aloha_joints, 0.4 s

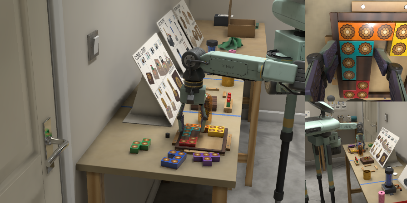R joints -81 108 79 119 68 91 -108, 609 121 39, 0 0 -100, -92 38 0, 63. Torso joints 592. Base. Camera 1008 1533 680, -17 -92 -35, -98 18 0
[-1.409, 1.890, 1.376, 2.083, 1.195, 1.580, -1.887, 0.52, 0.592, 0.000, 0.000, 0.000]

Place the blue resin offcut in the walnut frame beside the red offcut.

[-1.399, 1.889, 1.372, 1.876, 1.204, 1.658, -1.640, 0.61, 0.592, 0.000, 0.000, 0.000]
